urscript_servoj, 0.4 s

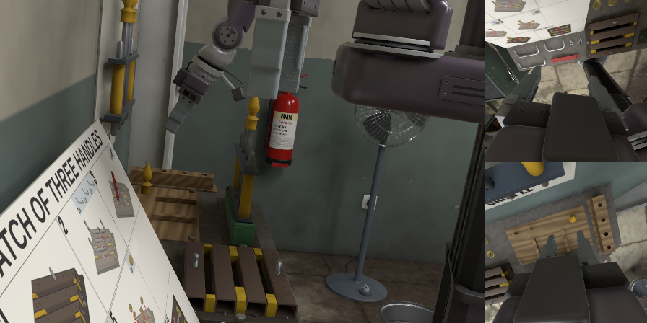R joints -9 19 69 69 -14 -3 7, 496 -119 172, 41 7 -91, 25 -97 4, 42. L joints 65 13 -1 145 1 23 -66, 164 409 337, 1 0 -100, 0 -100 0, 94. Torso joints 933. Camera 33 987 386, 25 -94 -23, -95 -29 13
servoj([-0.1518, 0.3377, 1.2044, 1.2114, -0.2399, -0.0480, 0.1297]) # right
rq_move(142) # right
servoj([1.1360, 0.2235, -0.0165, 2.5290, 0.0200, 0.3965, -1.1540]) # left
rq_move(0) # left
set_torso([0.933])

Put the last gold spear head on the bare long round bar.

servoj([-0.1149, 0.6456, 1.1791, 0.9426, -0.1544, -0.0841, 0.1325]) # right
servoj([1.1384, 0.2296, -0.0278, 2.5356, 0.0187, 0.3958, -1.1552]) # left
